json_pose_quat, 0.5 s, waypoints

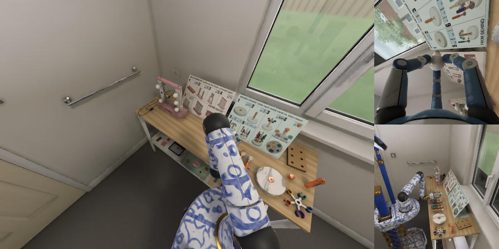R 537 84 162, 98 -16 9, 18 80 -57, 28, tips 0 -22 146, 19 11 146, -19 11 146. Base. Head 22 50. Camera 12 180 805, 60 24 -76, 38 -93 0
{"arm": {"position": [0.537, 0.084, 0.162], "rotation": [0.686, -0.150, 0.657, -0.275], "gripper": 0.028, "thumb": [0.000, -0.022, 0.146], "index": [0.019, 0.011, 0.146], "middle": [-0.019, 0.011, 0.146]}, "base": [0.000, 0.000, 0.000], "head": [0.385, 0.871]}

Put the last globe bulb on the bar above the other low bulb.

{"arm": {"gripper": 0.013, "thumb": [0.000, -0.012, 0.142], "index": [0.006, 0.003, 0.140], "middle": [-0.006, 0.004, 0.139]}, "base": [-0.005, 0.097, 0.000]}
